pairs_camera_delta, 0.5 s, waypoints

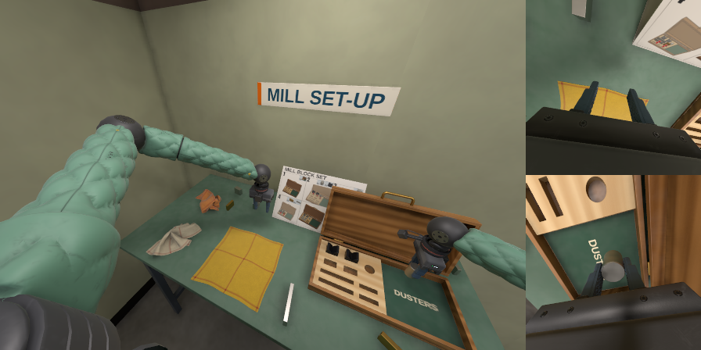R 556 346 641, 0 84 54, 43 -49 76, 36. L -5 170 893, 1 84 54, 93 19 -32, 52. Base. Head 22 32. Camera 1610, 0 -84 -54

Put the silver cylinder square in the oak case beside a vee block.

R: position x=-64 y=-17 z=+23 grip=-10 | L: position x=-61 y=-37 z=+63 rotation rx=+0.1 ry=-0.1 rz=+0.1 | base forward=+0 left=+0 turn_left=+0.0
